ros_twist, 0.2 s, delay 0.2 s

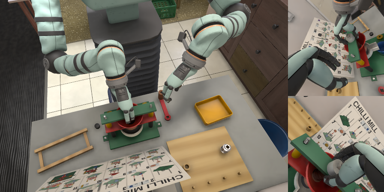R 469 -78 180, 0 0 -100, 100 0 0, 33, tips 13 15 104, 18 60 106, 3 61 105. L 473 69 250, 0 0 -100, -50 86 0, 30, tips 13 -19 104, 18 -61 105, 4 -62 105. Base. Camera 754 -84 734, -51 11 -85, 25 97 -3

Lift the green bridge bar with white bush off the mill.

right_twist: {linear: {x: 0.000, y: 0.001, z: 0.055}, angular: {x: 0.00, y: 0.00, z: 0.00}}
right_gripper: {position: 0.016}
right_thumb: {thumb_x: -0.004, thumb_y: 0.009, thumb_z: -0.002}
right_index: {index_x: 0.003, index_y: -0.005, index_z: -0.001}
right_middle: {middle_x: -0.002, middle_y: -0.009, middle_z: 0.003}
left_twist: {linear: {x: 0.000, y: 0.000, z: 0.000}, angular: {x: 0.00, y: 0.00, z: 0.00}}
left_gripper: {position: 0.032}
left_thumb: {thumb_x: 0.000, thumb_y: 0.000, thumb_z: 0.000}
left_index: {index_x: 0.000, index_y: 0.000, index_z: 0.000}
left_middle: {middle_x: 0.000, middle_y: 0.000, middle_z: 0.000}
cmd_vel: {linear: {x: 0.000, y: 0.000}, angular: {z: 0.00}}
